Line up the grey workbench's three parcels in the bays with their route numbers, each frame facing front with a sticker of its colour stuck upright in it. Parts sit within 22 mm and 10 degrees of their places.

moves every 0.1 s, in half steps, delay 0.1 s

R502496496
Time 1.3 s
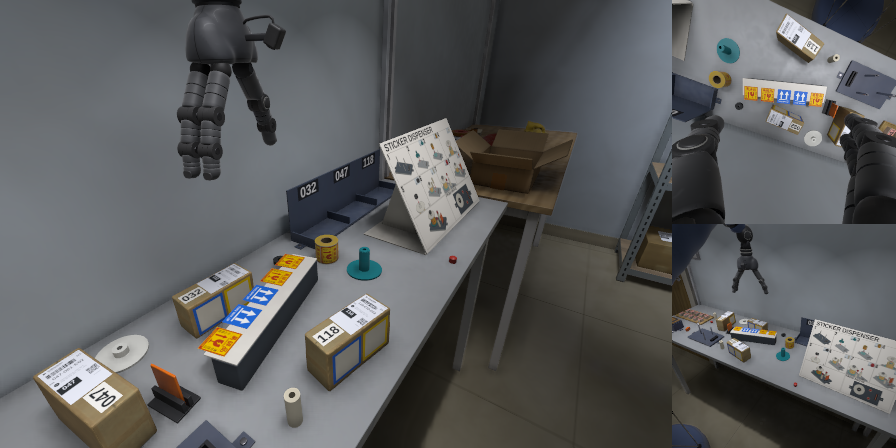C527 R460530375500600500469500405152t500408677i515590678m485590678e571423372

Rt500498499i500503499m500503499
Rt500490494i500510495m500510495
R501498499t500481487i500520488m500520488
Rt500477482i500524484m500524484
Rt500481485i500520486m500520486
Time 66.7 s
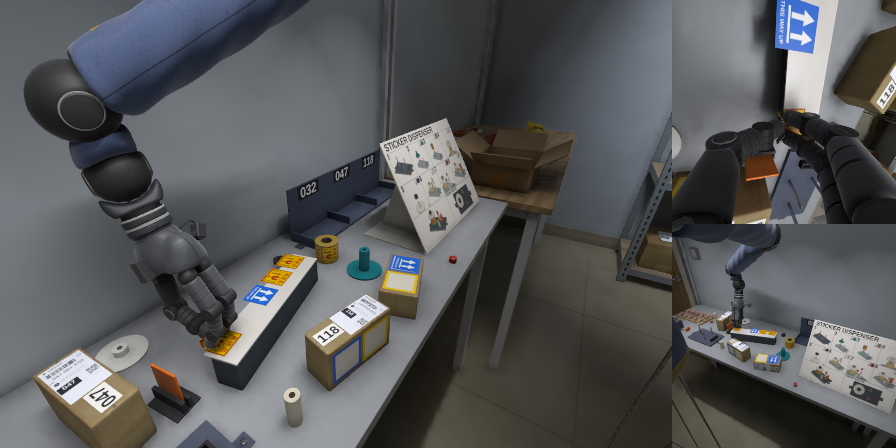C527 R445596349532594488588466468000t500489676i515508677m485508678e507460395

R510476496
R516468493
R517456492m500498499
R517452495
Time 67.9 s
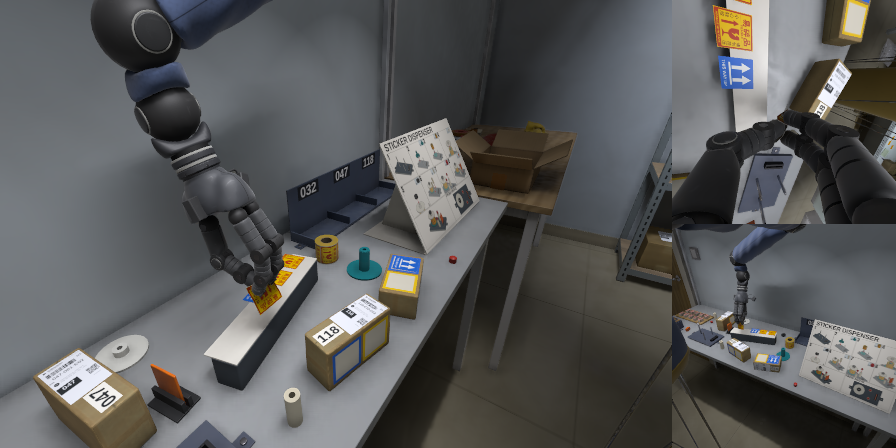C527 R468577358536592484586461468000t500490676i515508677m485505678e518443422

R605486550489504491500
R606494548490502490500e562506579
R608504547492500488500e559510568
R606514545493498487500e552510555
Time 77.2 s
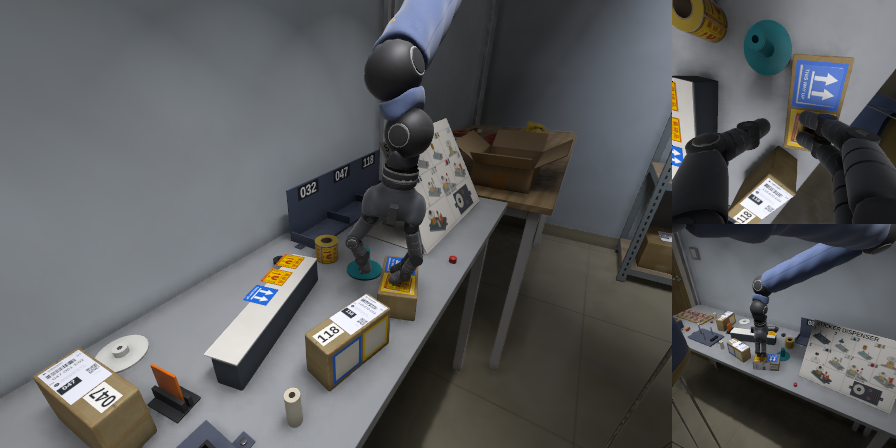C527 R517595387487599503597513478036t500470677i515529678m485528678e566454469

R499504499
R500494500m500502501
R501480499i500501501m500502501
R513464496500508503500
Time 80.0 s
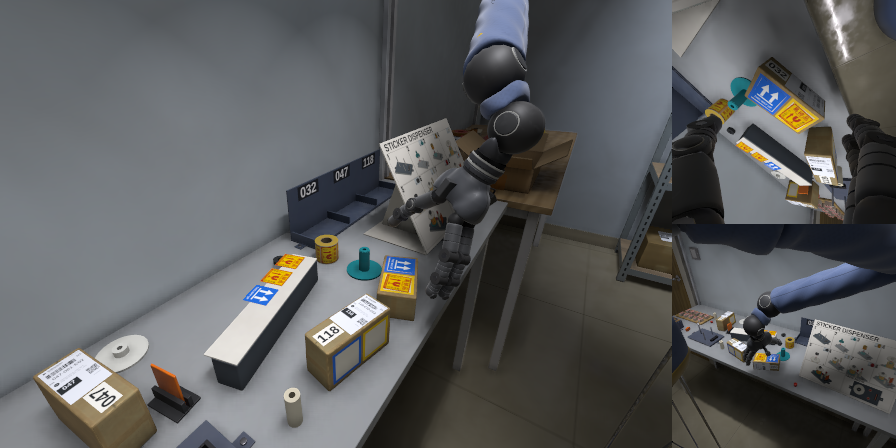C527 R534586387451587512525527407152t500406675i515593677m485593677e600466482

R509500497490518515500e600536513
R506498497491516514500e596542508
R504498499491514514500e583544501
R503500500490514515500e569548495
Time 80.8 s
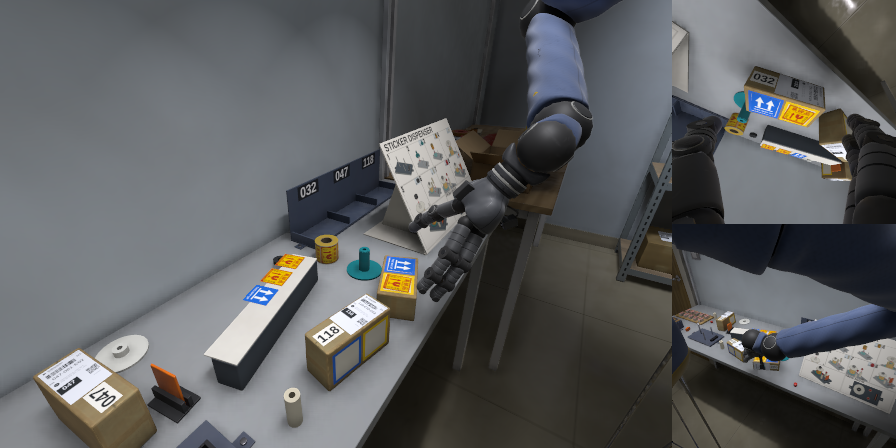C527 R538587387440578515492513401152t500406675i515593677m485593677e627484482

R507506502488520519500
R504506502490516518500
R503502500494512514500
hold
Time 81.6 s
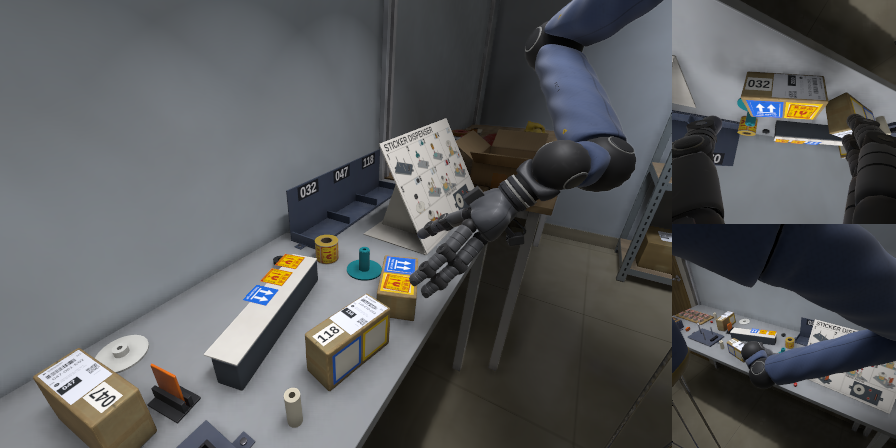C527 R539589388431571517476500403152t500406675i515593677m485593677e630499476

hold
hold
hold
R500496494
hold
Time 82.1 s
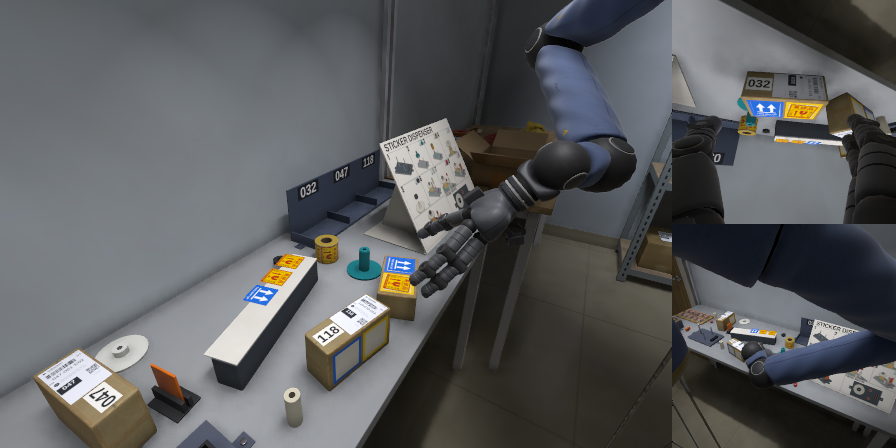C527 R539589388431571517476500403152t500406675i515593677m485593677e630499476

hold
hold
R500512497
R496528498e493490504
R492540500e489494503
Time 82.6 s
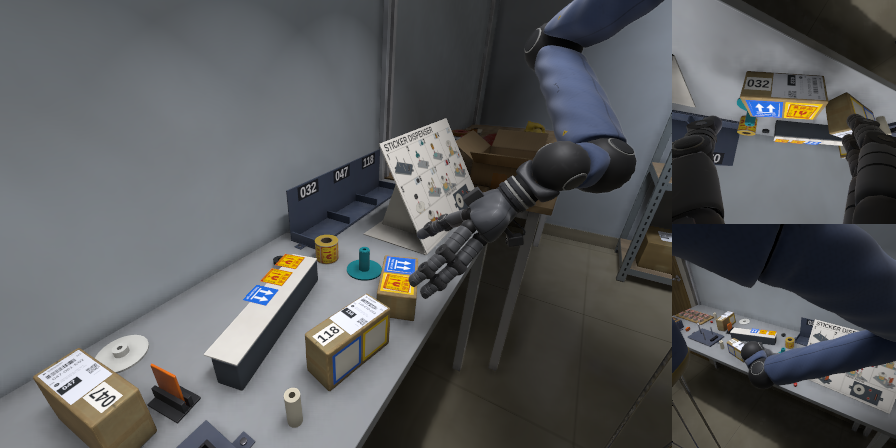C527 R539590388431571517476500403152t500406675i515593677m485593677e630499476

R487546501e489496503
R487544501
R489536500
R490530498
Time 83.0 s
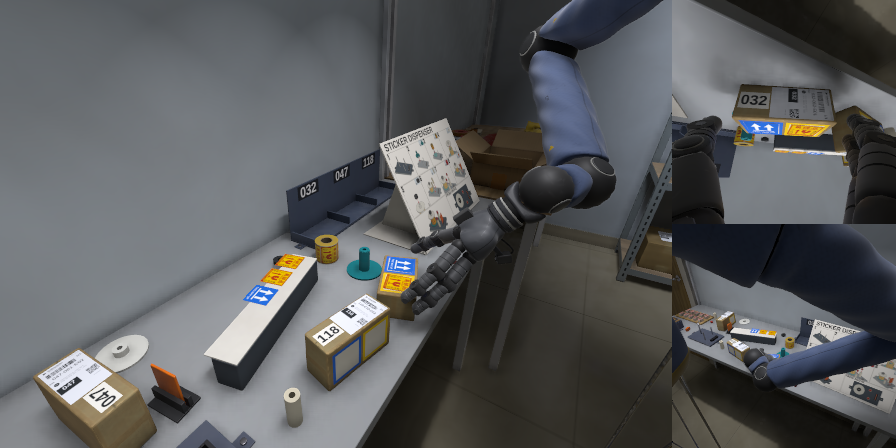C527 R536600389431570518476501403152t500406675i515593677m485593677e626501475

R492524500
R496514498
hold
hold
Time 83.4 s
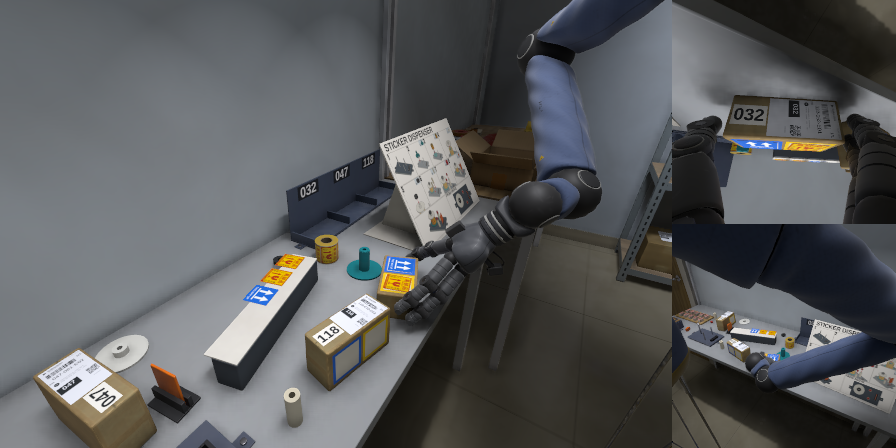C527 R534606389431570518476501403152t500406675i515593677m485593677e625502474

R502496496500498500500
hold
hold
Rt500507501i500495501m500495501
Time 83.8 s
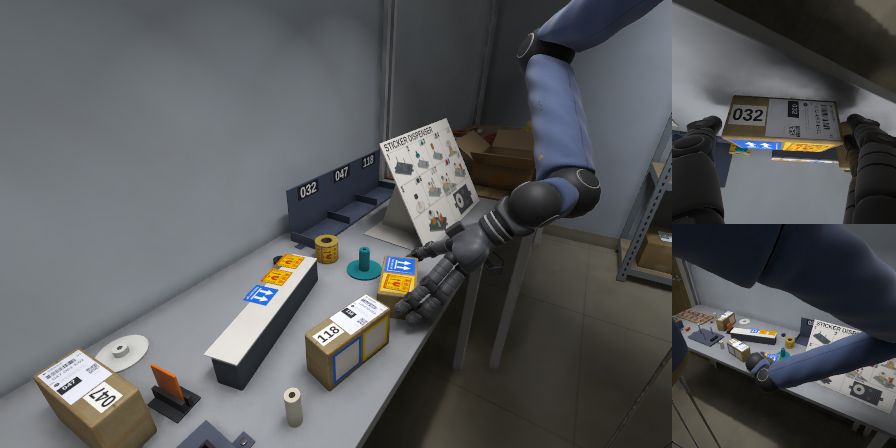C527 R534606389431570517477500403152t500406675i515593677m485593677e625502474

Rt500508501i500494501m500494501
Rt500507501
Rt500505500i500495500m500495500
Ri500495500m500495500
Rt500503500
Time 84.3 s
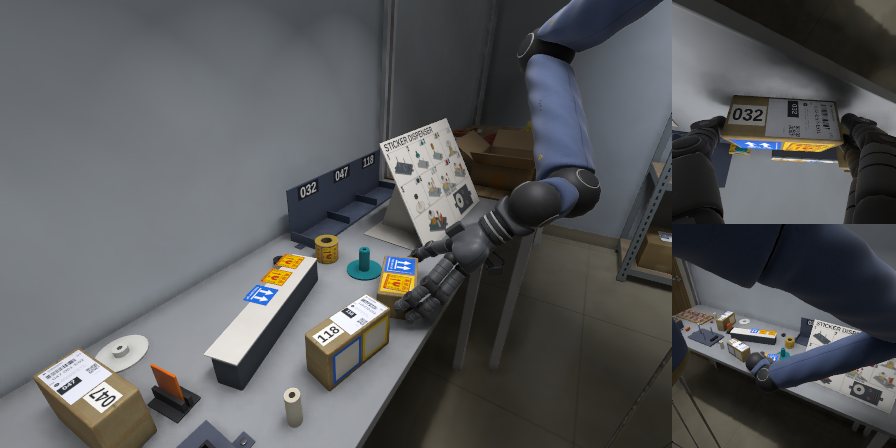C527 R534606389431570517477500403145t500416676i515584678m485584678e625502474

Rt500503500i500496500m500496500
Rt500503500i500496500m500496500
Rt500500501i500496500m500496500
Rt500497500i500496500m500496500
Rt500502501i500499500m500499500
Rt500510502i500496501m500496501
Rt500517503i500492502m500492502
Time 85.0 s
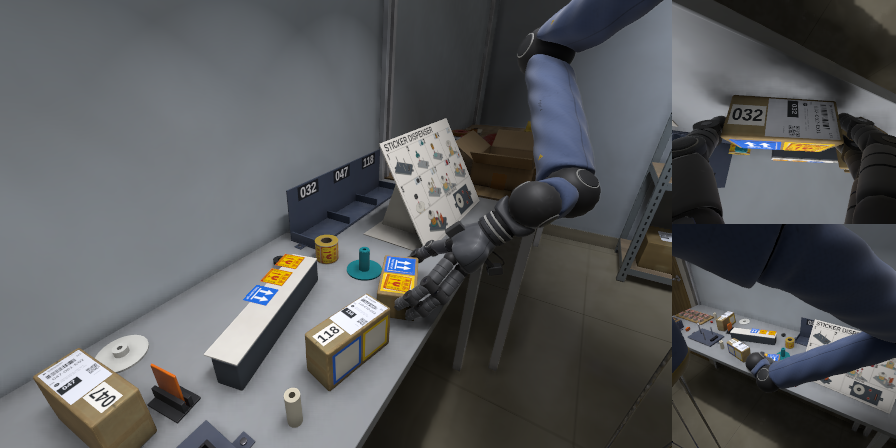C527 R534606389431570517477500403140t500416676i515579678m485578678e625502474

Ri500490502m500490502
Rt500513502i500487502m500487502
hold
hold
R501478499
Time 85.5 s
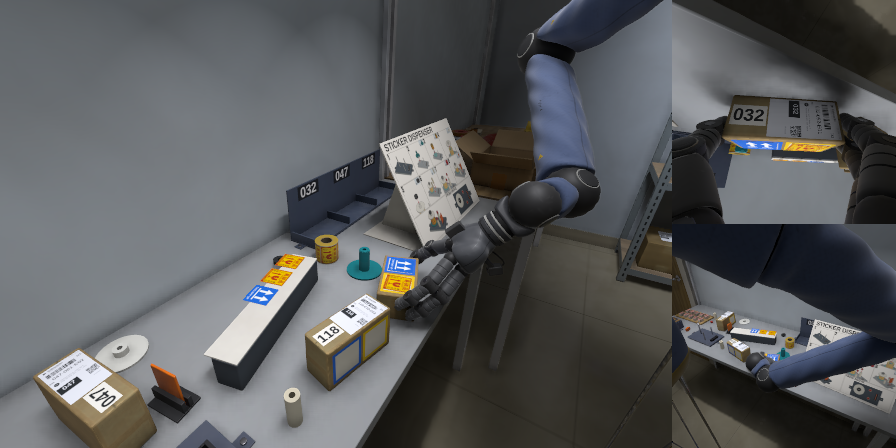C527 R534606389431570517477500403135t500421677i515579678m485579678e625502474

R501458499e504474513
R497440500507496499500
R493426504517488498500
R483412508526480495500
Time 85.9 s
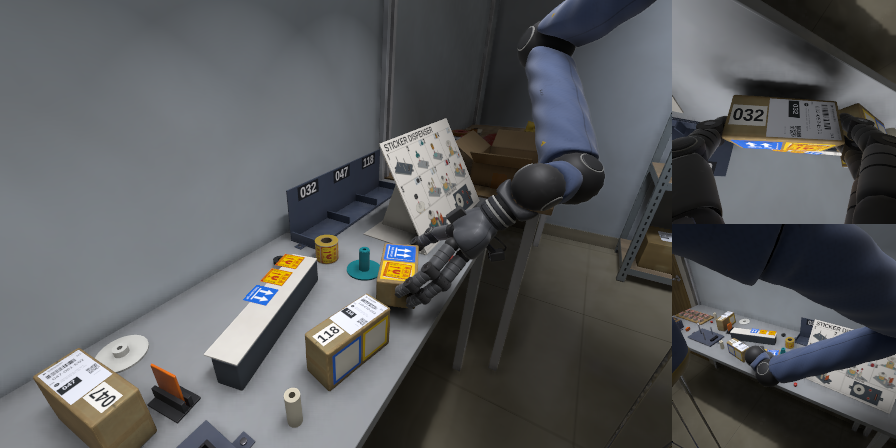C527 R533596390431571518479504402135t500421677i515579678m485578678e625498476

R470400512534474492500e492450521
R466408513538474491500e484446524
R461418512537474490500e485440522
R466438508530478491500e494436522
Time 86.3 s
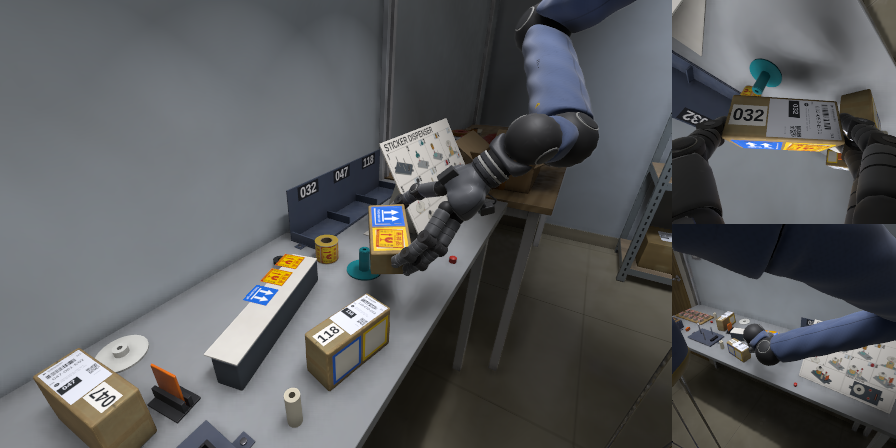C527 R527577393433571522499529404135t500421677i515579678m485578678e624489480

R480462502519486493500
R492480500510490496500
R493484498509492497500
R493484498509492497500
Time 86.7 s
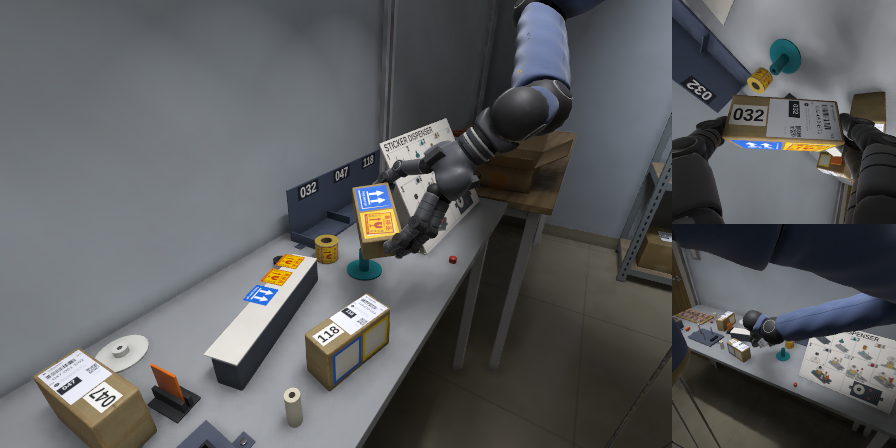C527 R521569396434571524511541410135t500421677i515579678m485579678e622479483

R493486496510492496500
R493486498509492495500
R493488498509492495500
R494486503509492495500
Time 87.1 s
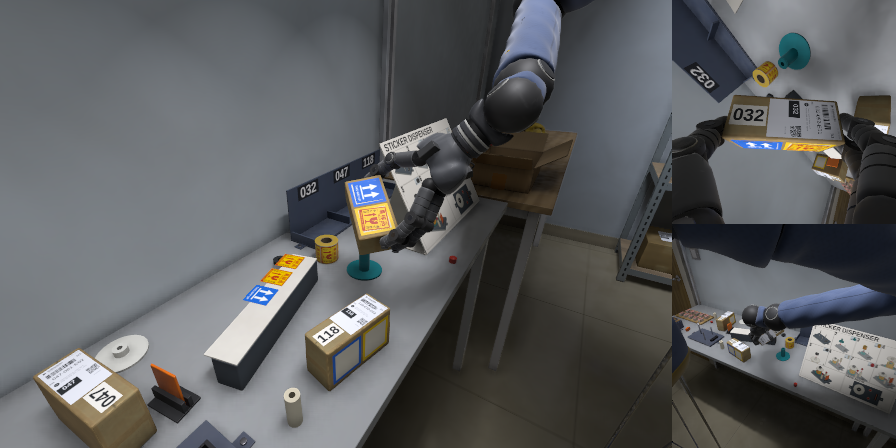C527 R518566396434571525518548414135t500421677i515579678m485579678e621475484

R493488501509492495500e489496500
R491488505510492493500e476504495
R490490507512492492500e463508493
R488490508512492492500e455502493
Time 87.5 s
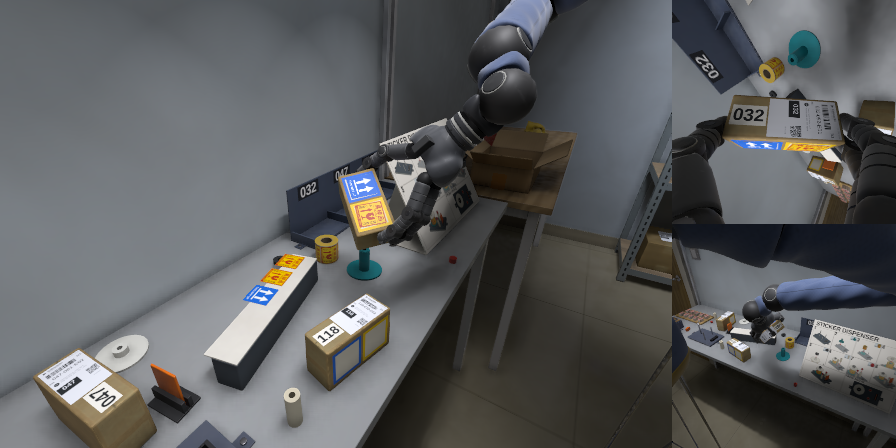C527 R516563397435571526525553419135t500421677i515579678m485579678e618475484

R486490505510492493500e451492494
R487488504511492495500e451486494
R489488505513492493500
R487486504513492493500
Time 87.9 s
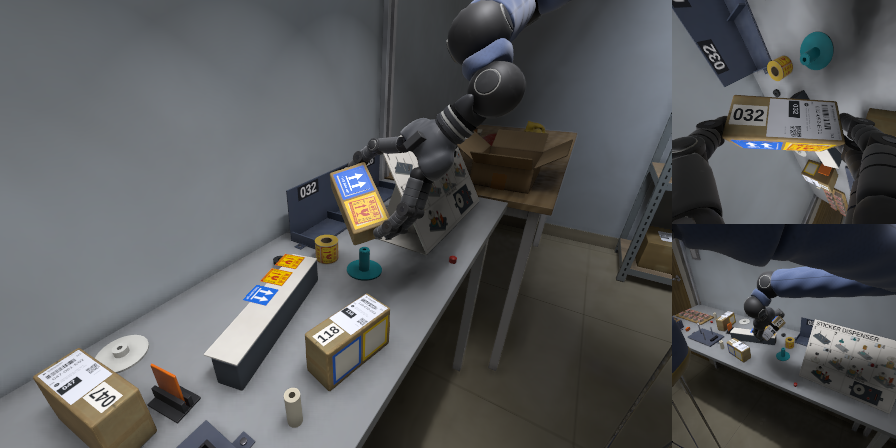C527 R513561399436572527533558425135t500421677i515579678m485579678e608474482

R473484509522482488500
R456478520534472481500
R447480525539466477500
R448484527539464477500
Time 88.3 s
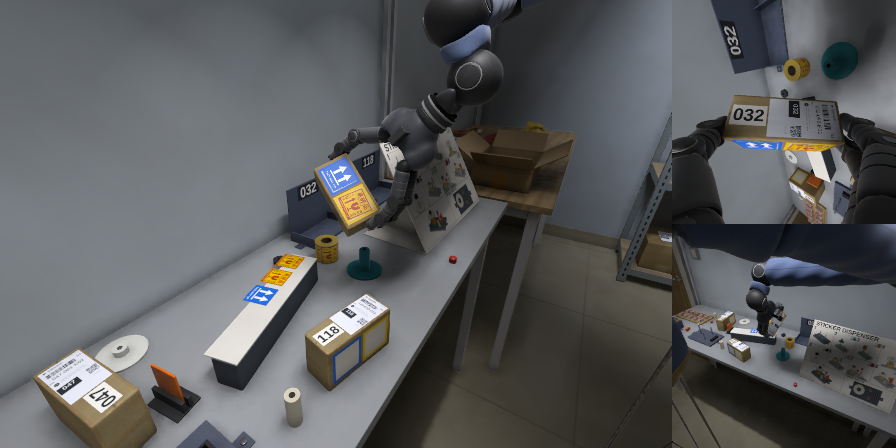C527 R505558403438573530550566444135t500421677i515579678m485579678e595471479

R454492533539462477500
R457496533539462477500e491476505
R461502537537462478500e503478506
R464508540536462480500e514482506
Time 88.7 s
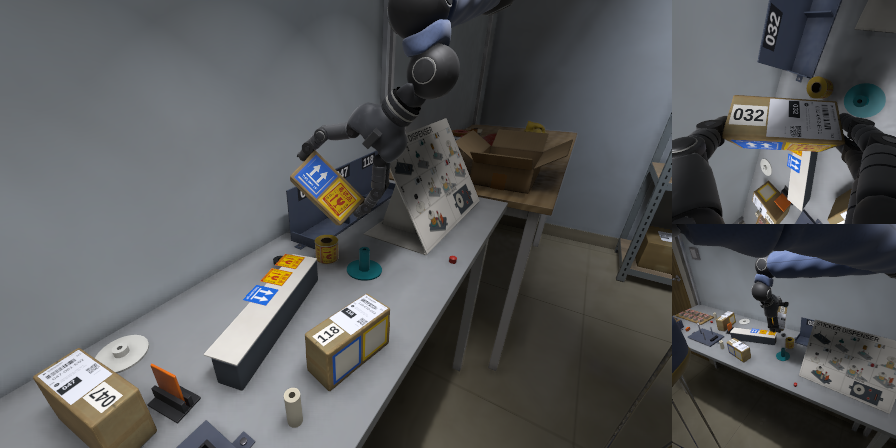C527 R494557411443575534574565481135t500421677i515579678m485579678e590466479

R470518544535462478500
R472520549535462478500e534500515
R479526553535460478500e545506515
R487532559533460480500e553498518
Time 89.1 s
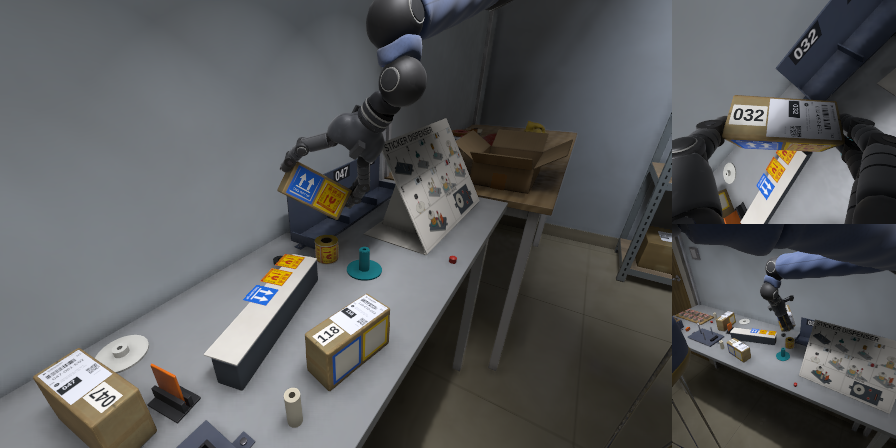C527 R487562423446575537584550521135t500421677i515579678m485579678e591463480

R493536562533460483500e556488521
R500540564532460484500
R507542565530462482500
R512546571530464485500
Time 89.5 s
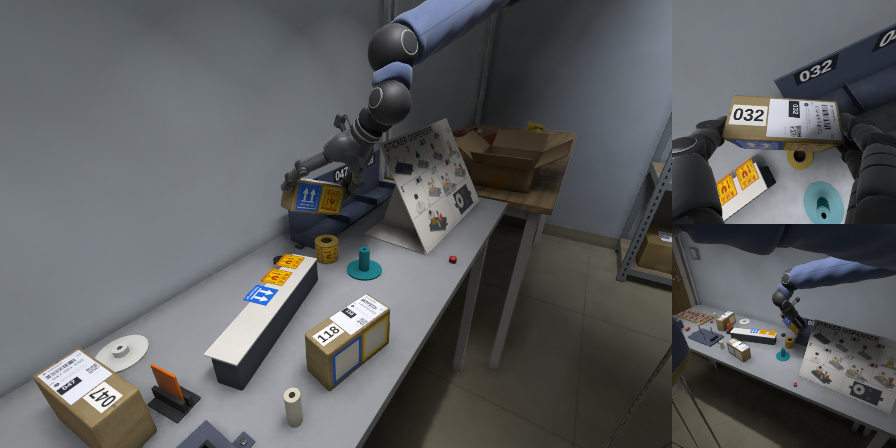C527 R486572438446574540579528555135t500421677i515579678m485579678e600462483

R515548568529466487500
R519546564524468488500e543484514
R520536553520474492500
R517524539514482495500
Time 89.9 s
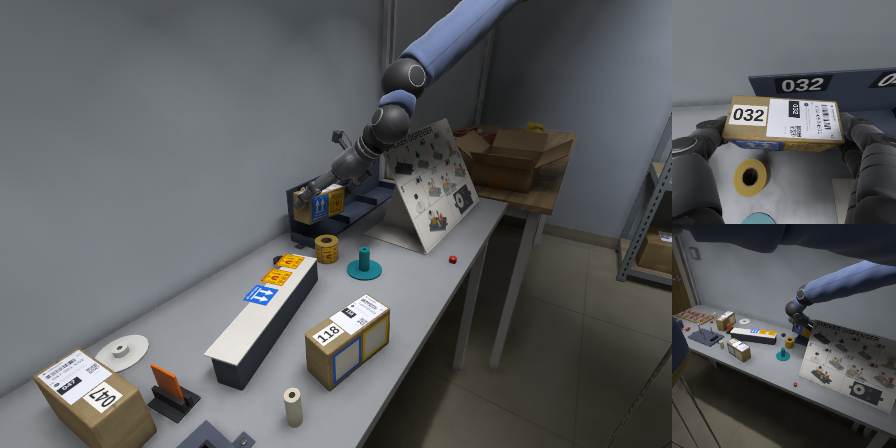C527 R489583453444572541564505577135t500421677i515579678m485579678e609460486

R511514520509490497500
R507504507
hold
hold
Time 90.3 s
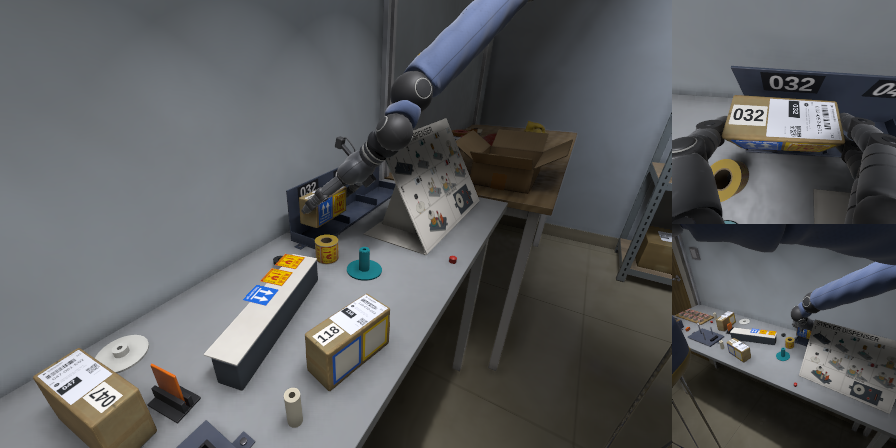C527 R491586458443571541559500581135t500421677i515579678m485579678e612459486

hold
R496504504497500494500
R490512510493500487500
R488518511493502487500
R490520510496502490500
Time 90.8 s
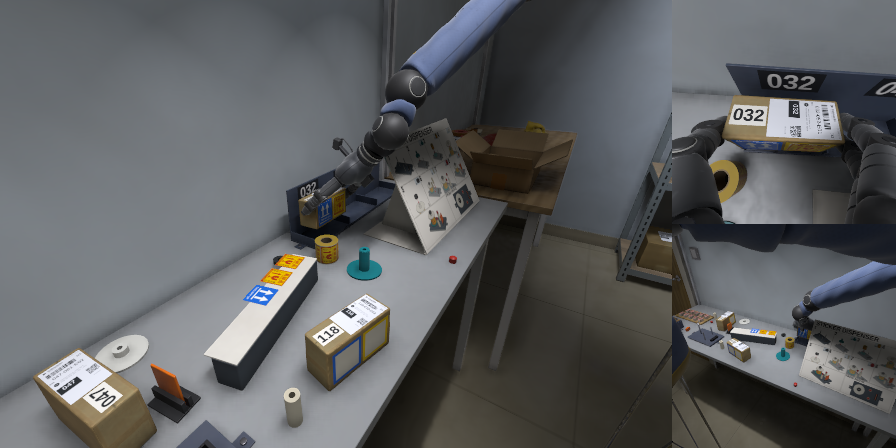C527 R490588459446575540559499581135t500421677i515579678m485579678e611459486

R496524504
R497524500
R499522496
R499520493500500500500
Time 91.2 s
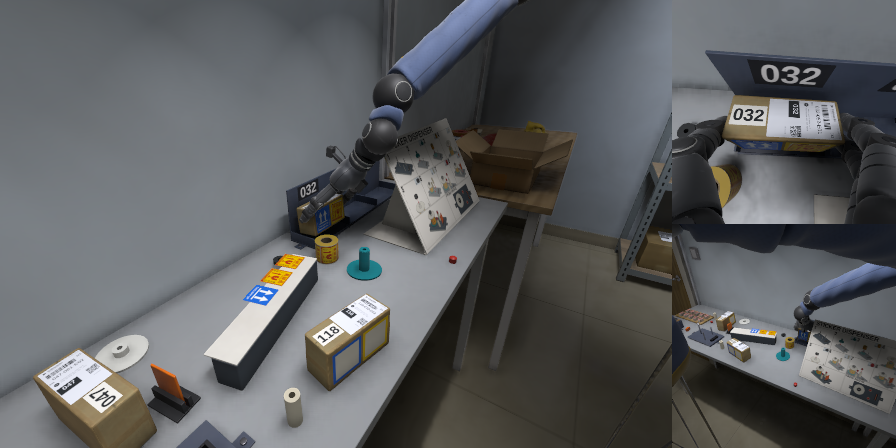C527 R488594461450578538559498580135t500421677i515579678m485579678e607461485

R499518493t500511503i500487503m500487503
R500514494
hold
hold
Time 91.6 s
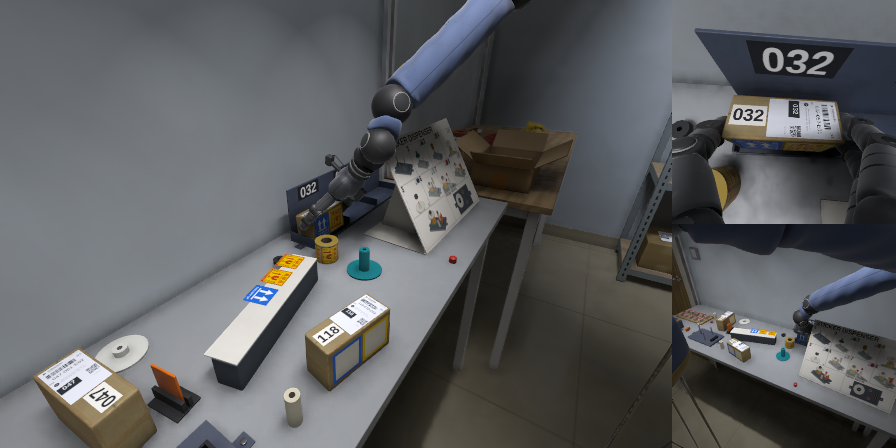C527 R488599460450578538559498580136t500420677i515579678m485578678e604463484

R501500499
hold
R501496499500500500500
hold
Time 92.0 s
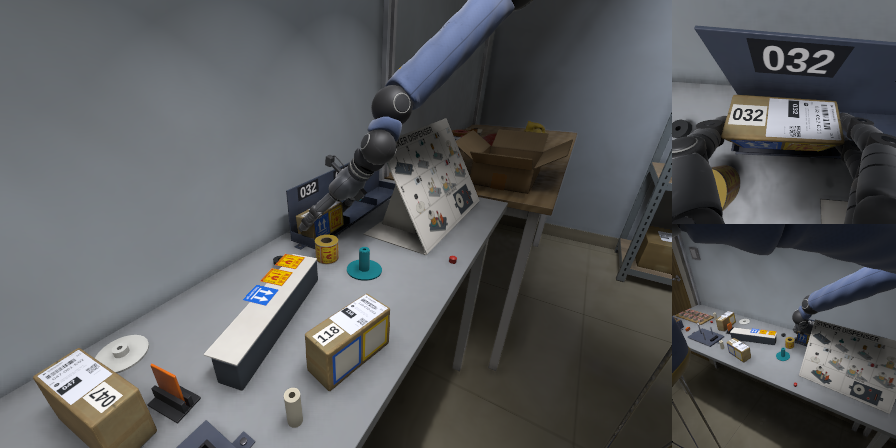C527 R488599460450578539560497580136t500420677i515578678m485578678e604464484

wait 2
R503496497500500500500
hold
R500496497
hold
Rt500512502i500488502m500489502
R500498497t500505501i500494501m500495501
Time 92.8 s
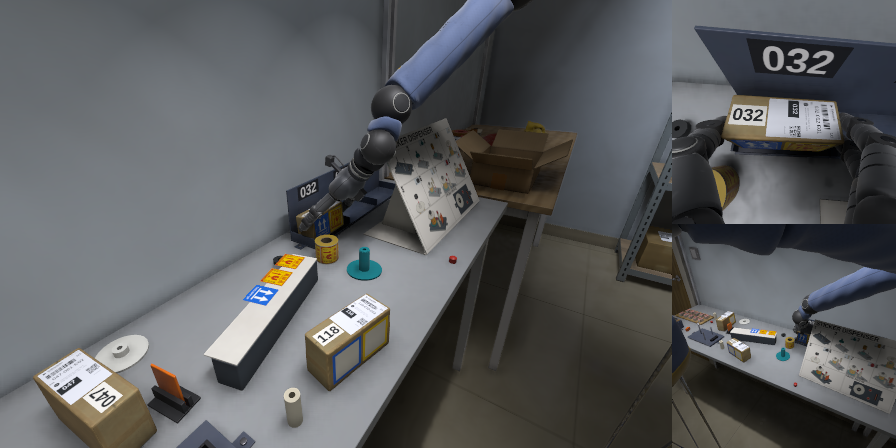C527 R488599460451577539559497580136t500420677i515578678m485578679e604464484

R500500497497500500500t500499500i500501500m500501500
Rt500498500i500502500m500502500
Rt500497500i500503500m500502500
Rt500497500i500503500m500503500
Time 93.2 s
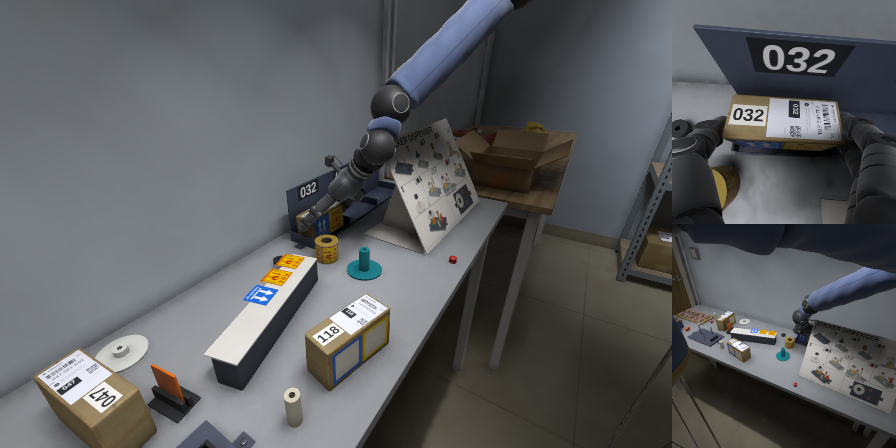C527 R488599460451578539560498580140t500418676i515581678m485580678e604464484

Rt500493500i500506500m500506500
R503490497
R507478493t500496500m500504500
R509468492
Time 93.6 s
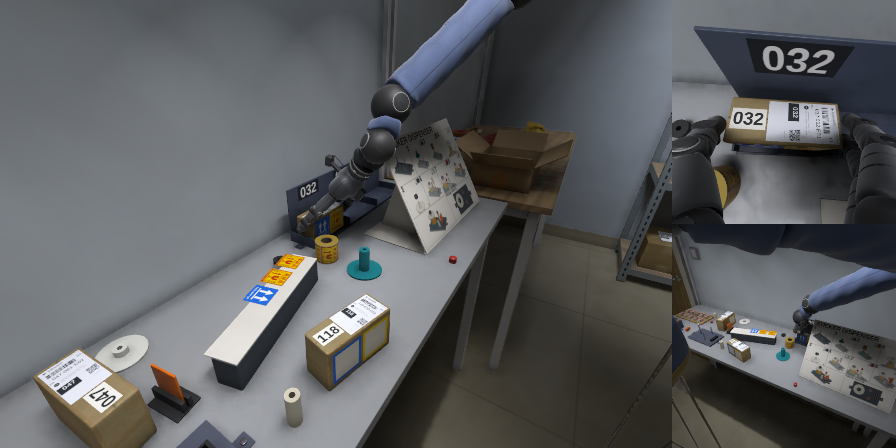C527 R488598460451578538559498580152t500411676i515587678m485586678e604463484

R510464490
R513454490
R517442486
R517442486500500500500
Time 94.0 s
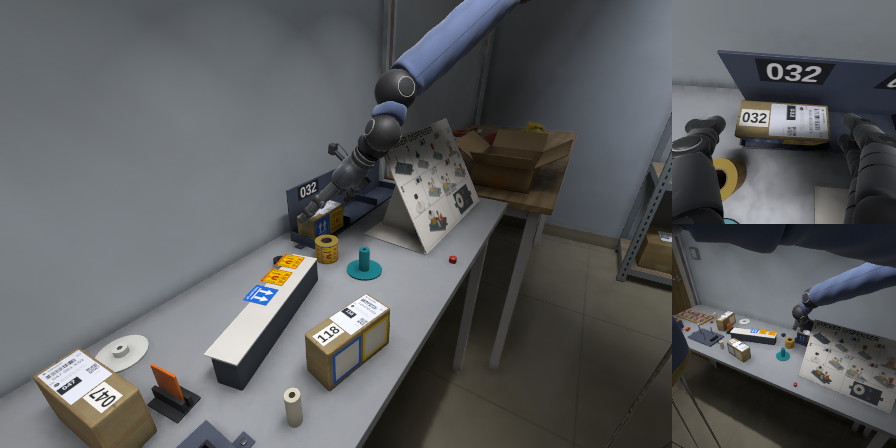C527 R490589458450578538559498580152t500410676i515587678m485587678e608460485

R513452488
R507470490
R504488496
hold
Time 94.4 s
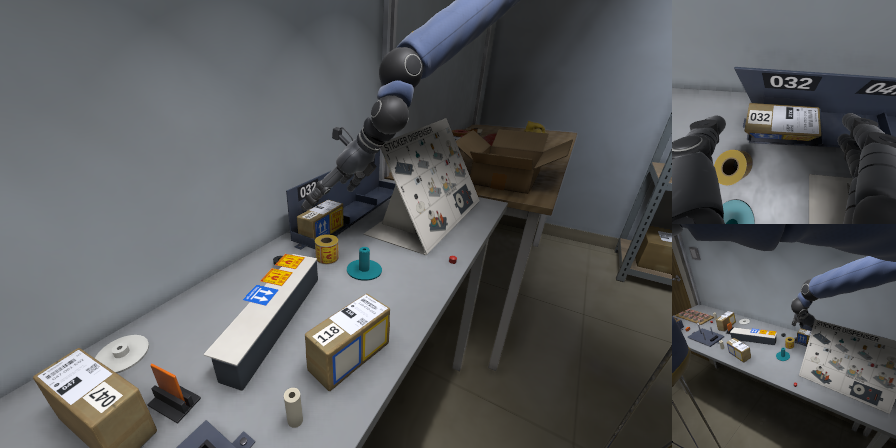C527 R493581456450578538559498581152t500410676i515587678m485587678e612457487

hold
R500496494i500501500
R503496480t500495498i500506498m500506498
R507496458500502500500t500495499
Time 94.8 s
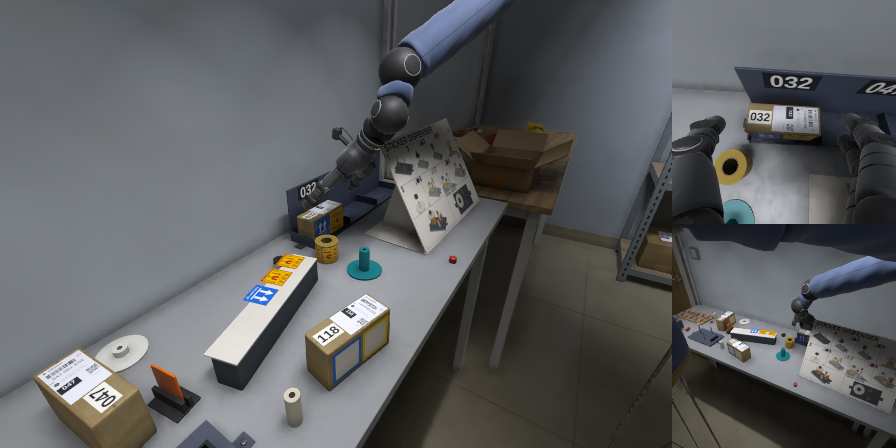C527 R492581456450578538559498580152t500410676i515588678m485588678e612457487

R510496430499504499500i500505499e459510489
R511496407497506497500e438514484
R513496391497506497500m500501500e424522475
R516498383497506497500
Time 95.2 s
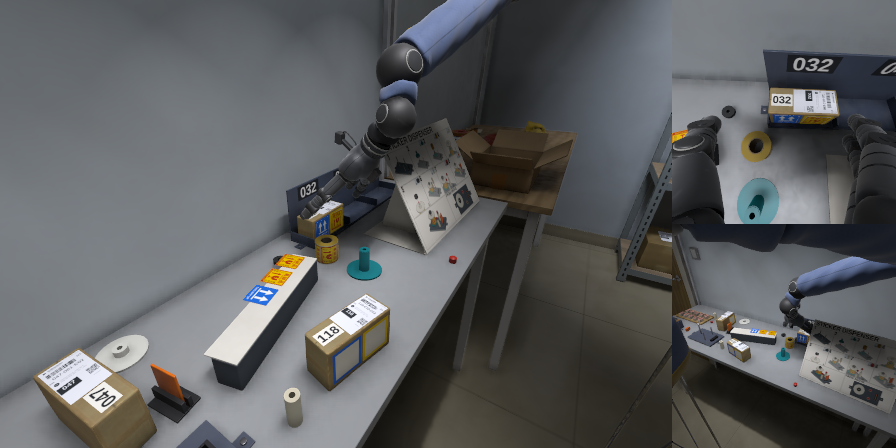C527 R494581439452579538562500579152t500405675i515594676m485593676e603459484

R516498380499508496500
R516498380499508496500
R515496379499508496500e370534430
R516496383499508496500e366524420
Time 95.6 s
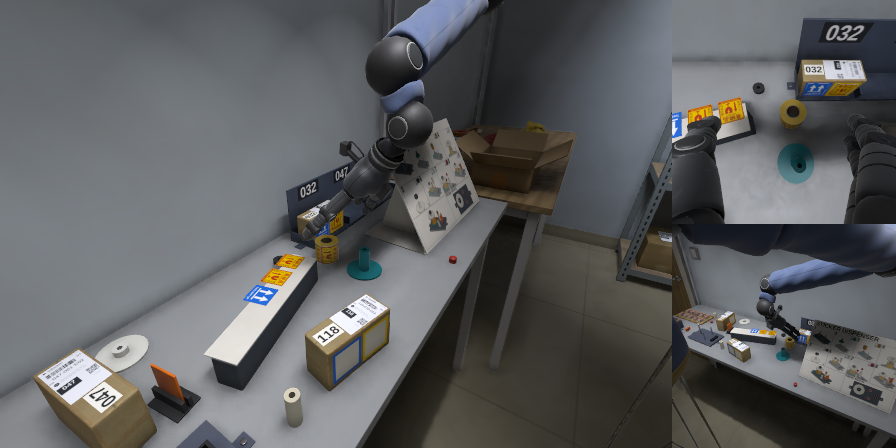C527 R498581414455581538565501576152t500405675i515594677m485594676e582467475

R511496398499506496500e366488417
R511498415499506496500e367448414
R510496427502506496500e368428413
R509496428502506496500e375430400
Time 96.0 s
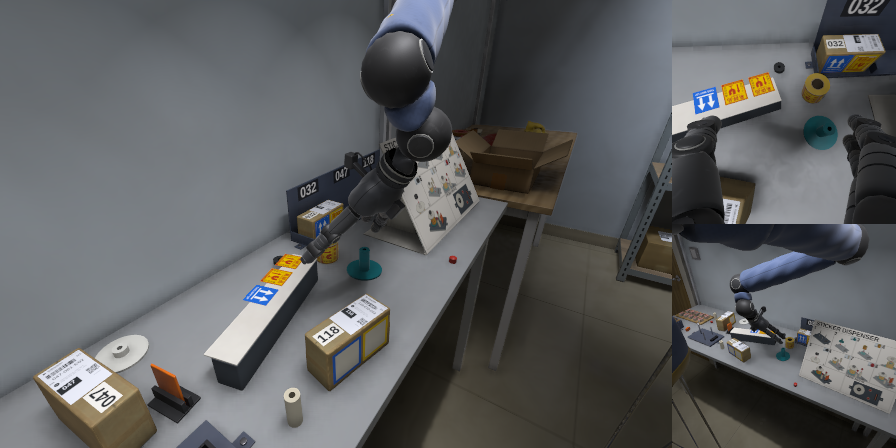C527 R500581393458582538568501573152t500405675i515594677m485594676e552464458

R509496425500506497500e388438394
R512496423499506496500e402444394
R514496418e413454387
R514496413499506496500e420464380
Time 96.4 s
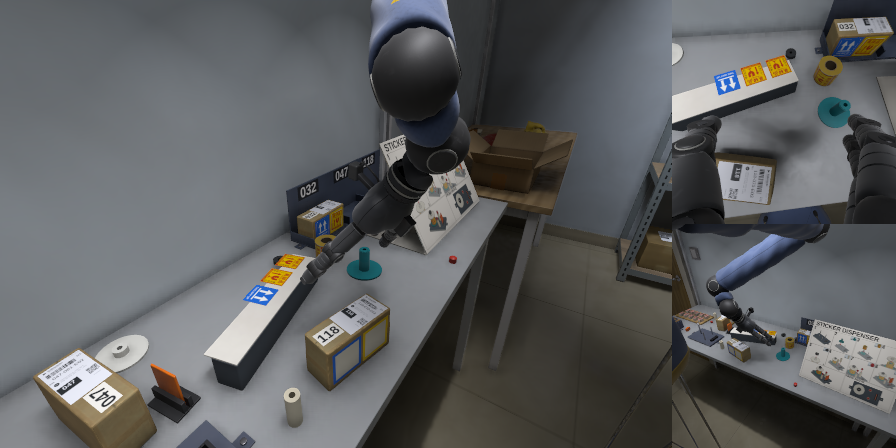C527 R502581377460583539571501571152t500405675i515594677m485594676e527451435

R512496408499506496500e430470376
R511496404499506496500e438472377
R513496403499506496500e448478378
R512498420e460476397
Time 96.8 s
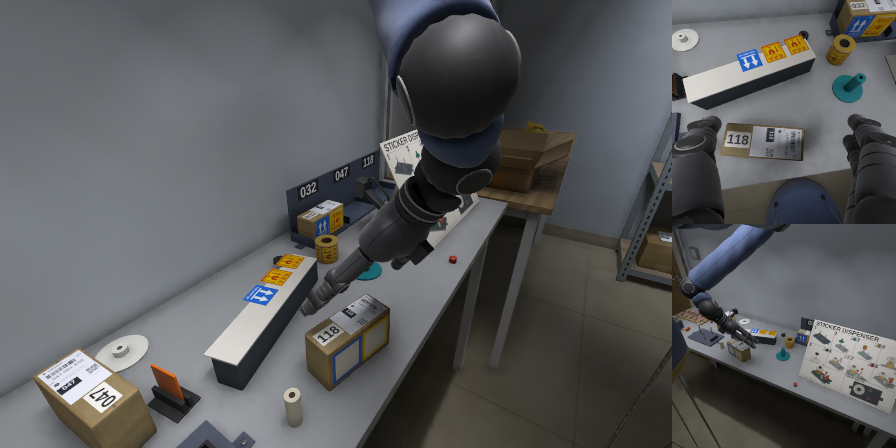C527 R504581357463584539573501568152t500405675i515594677m485594676e510443406

R509498445500504497500e471468420
R505498473e486476459
hold
hold
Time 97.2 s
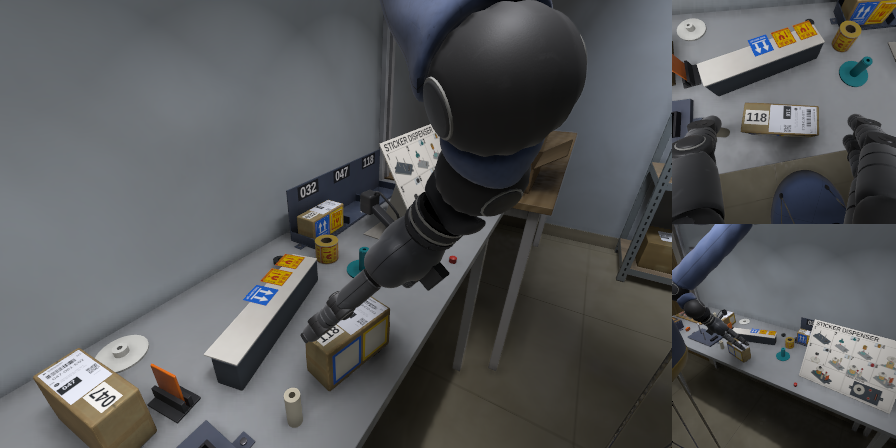C527 R505581347465585540575500566152t500405675i515594677m485594676e502438387

R501498499
hold
R499510496e496494490
R496524498500498500500e494486476
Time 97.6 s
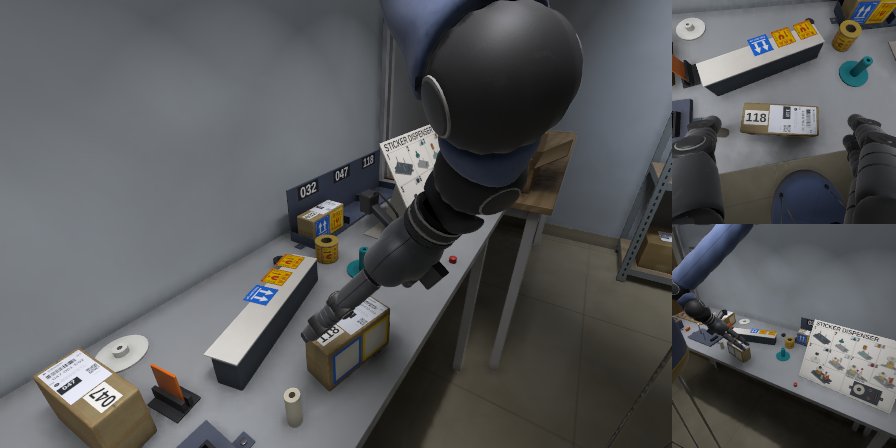C527 R505582347466585540575500566152t500405675i515594677m485594676e502438387

R493538501
R493544504e500526506
R493544507
R494536506
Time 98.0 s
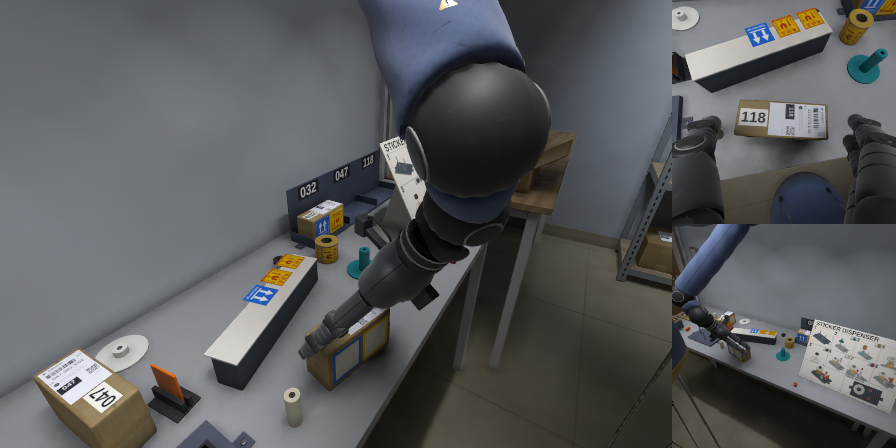C527 R503591348465585540574499567152t500405675i515594677m485594676e501440383

R496532504
R497526503
R499514501
hold
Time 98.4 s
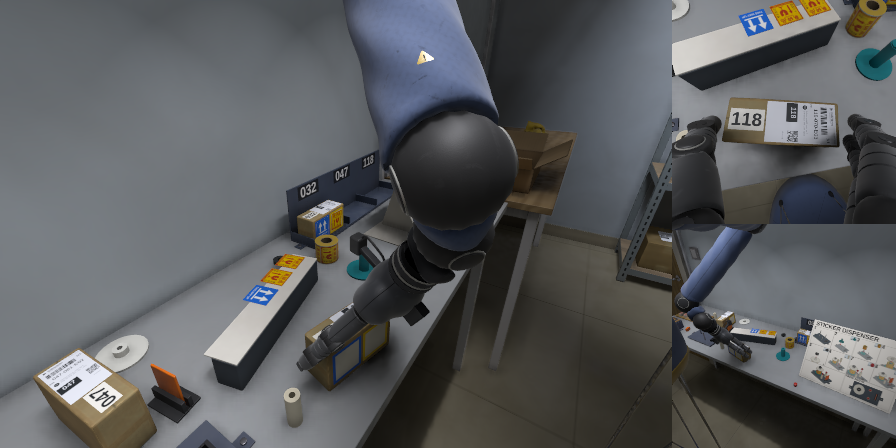C527 R502598350465585539574499567152t500405675i515594677m485594676e502446384

R502498496
hold
Rt500505502i500495502m500497502
R501498499t500507502i500494502m500495502
Rt500506501i500494501
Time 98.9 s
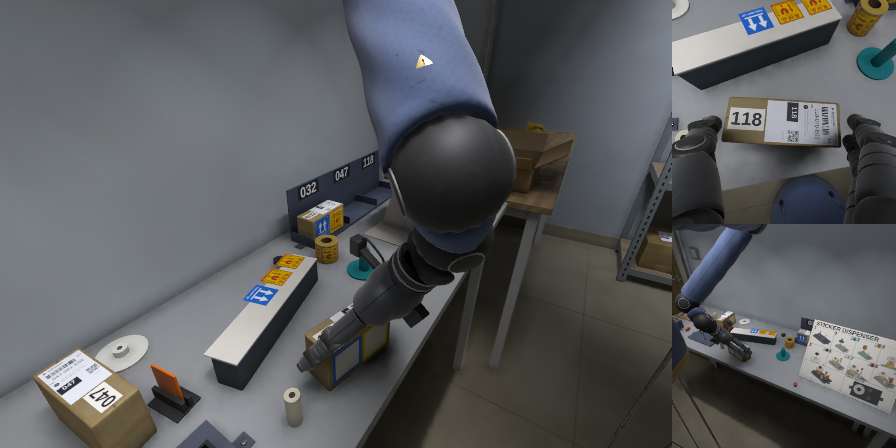C527 R502598350465585539574500567152t500407676i515592677m485593677e502446384

Ri500494500m500494500
Rt500503500i500496500m500495500
Rt500504500i500495500m500496500
Ri500495500m500495500
Rt500503500m500495500
Rt500498500i500496500
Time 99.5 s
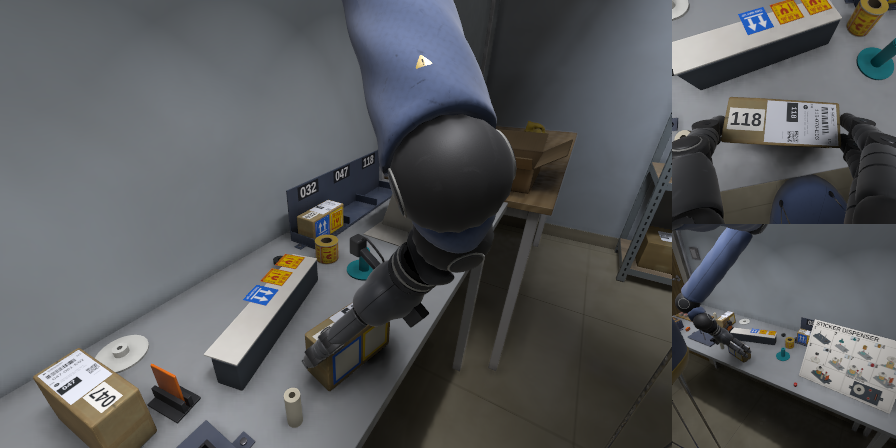C527 R502598350465585539574500567145t500415677i515582678m485584678e502446384

Rt500497500i500496500m500496500
Ri500499500m500496500
Ri500501500m500496500
Rt500505501i500498500m500499500
Rt500511502i500493501m500496501
Rt500516503i500489502m500491502
Rt500515503i500489502m500489502
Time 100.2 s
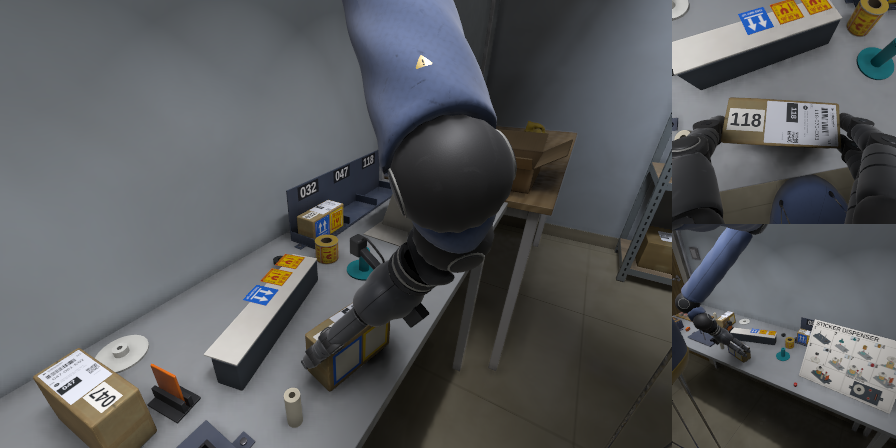C527 R502598350465585539574500567141t500415677i515578678m485578678e502446384

Ri500487502m500487502
Ri500486502
Rm500487502
Rt500512502
hold
R501494499
R501480499
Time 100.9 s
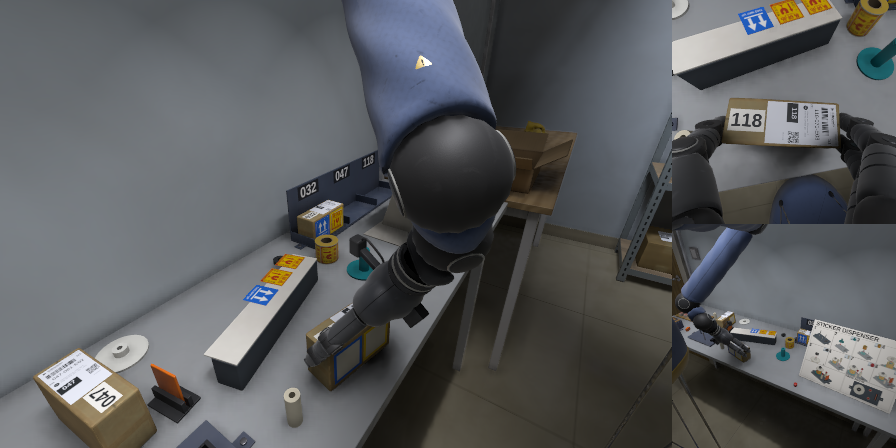C527 R502598350465585539574500567136t500418677i515577678m485577678e502446384

R501462499500500503500
R500452503493508510500
R498452510487520518500
R498456516480530525500
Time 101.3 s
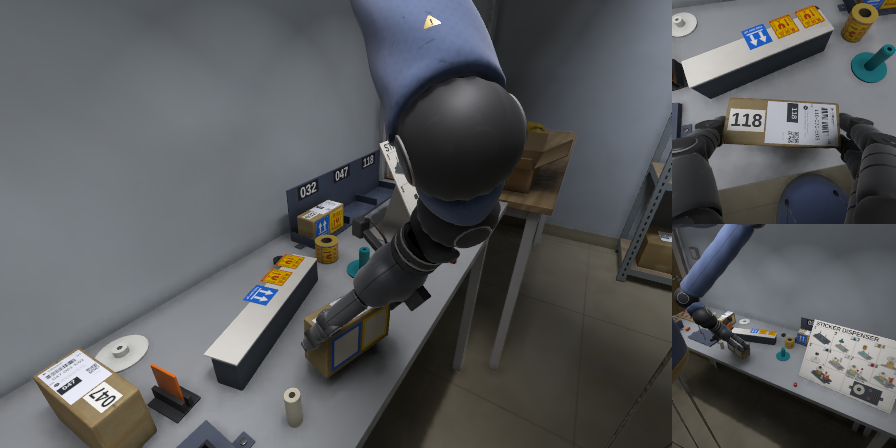C527 R502591351463585538577506563136t500419677i515577678m485577678e502441387

R497460517472534532500
R497466520468538533500e518484560
R498472518467538532500e518490557
R498476513467538532500e522504561
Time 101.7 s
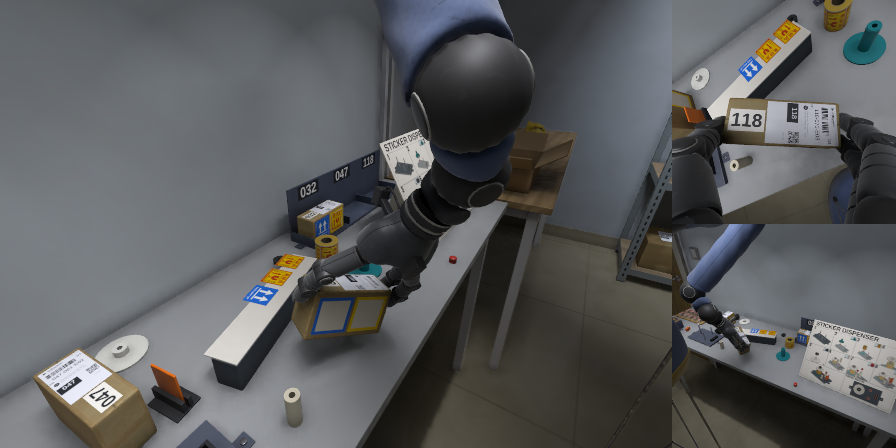C527 R500583355453582531586536536136t500419677i515577678m485577678e506437397

R498480510465538530500e525514564
R500490511462538527500e532516572
R501496510461536526500e538522577
R501494507461536526500e543532583
